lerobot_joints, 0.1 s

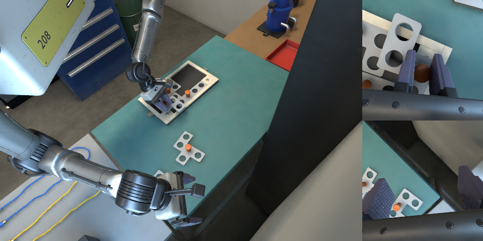R joints -21 -9 11 125 13 -72 149, 346 -233 209, 55 15 -82, 26 -97 0, 94. L joints 23 44 -111 110 -26 -61 -87, 180 170 69, 48 -19 -86, -42 -91 -3, 23. Torso joints 629. Base. Camera 420 -377 820, -18 52 -83, 98 14 -12
{"right_j1.pos": -21.0, "right_j2.pos": -9.3, "right_j3.pos": 11.0, "right_j4.pos": 125.0, "right_j5.pos": 13.1, "right_j6.pos": -72.1, "right_j7.pos": 149.3, "right_grip.pos": 100, "left_j1.pos": 23.4, "left_j2.pos": 43.7, "left_j3.pos": -111.3, "left_j4.pos": 110.0, "left_j5.pos": -26.0, "left_j6.pos": -61.4, "left_j7.pos": -87.1, "left_grip.pos": 24, "t1.pos": 629.3, "forward.pos": 0.0, "left.pos": 0.0, "turn_left.pos": 0.0}

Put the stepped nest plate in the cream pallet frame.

{"right_j1.pos": -21.0, "right_j2.pos": -9.3, "right_j3.pos": 11.0, "right_j4.pos": 125.0, "right_j5.pos": 13.0, "right_j6.pos": -72.0, "right_j7.pos": 149.3, "right_grip.pos": 100, "left_j1.pos": 20.9, "left_j2.pos": 44.7, "left_j3.pos": -111.9, "left_j4.pos": 109.4, "left_j5.pos": -29.3, "left_j6.pos": -61.7, "left_j7.pos": -85.5, "left_grip.pos": 0, "t1.pos": 629.4, "forward.pos": 0.0, "left.pos": 0.1, "turn_left.pos": 0.0}
